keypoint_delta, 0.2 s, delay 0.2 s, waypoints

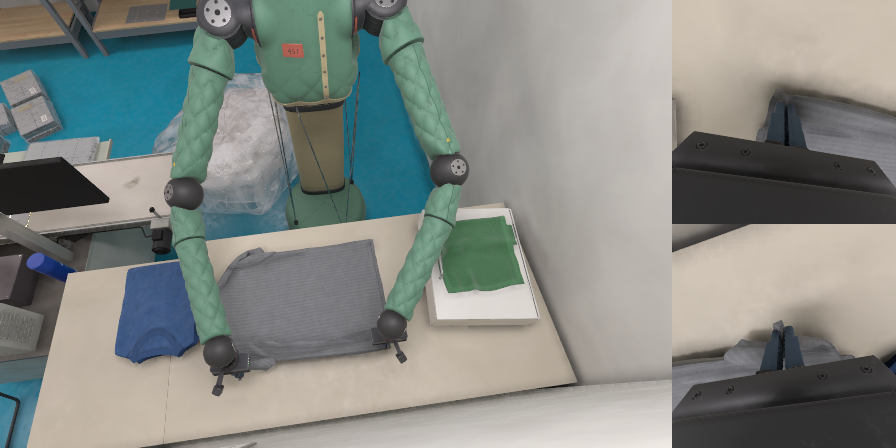R -352 1220 85, 2 98 -21, -99 -1 -10, 5. L 138 1250 186, 1 100 -9, -99 0 -13, 2. Base. Camera 1313, -3 89 46, 100 3 0

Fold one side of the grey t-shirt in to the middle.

R501501498495501498504501499 L500500499506500500497500498 B500500500
